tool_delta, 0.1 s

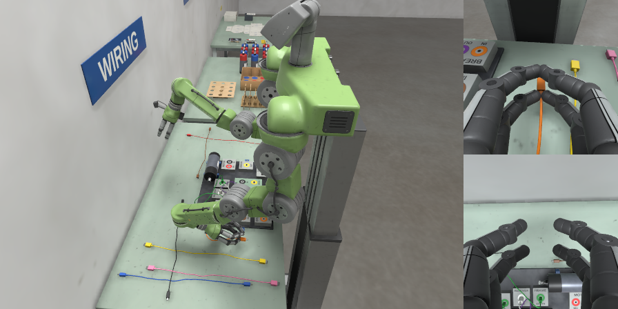R -312 812 1281, -41 91 3, 8 0 100, 30, tips 18 -23 147, 18 23 146, -18 23 147, -18 -23 147. L 31 1055 880, 90 44 -2, -3 0 -100, 0, tips 18 3 145, 18 -6 145, -18 -7 146, -18 8 147. Base. Camera 1925, 0 59 81, 100 0 0

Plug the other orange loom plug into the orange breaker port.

R500500500500500500499t500501500i500500500m500500500r500499500 L506511473493477504500t500464470i500548453m500551450r500448450 B500500500
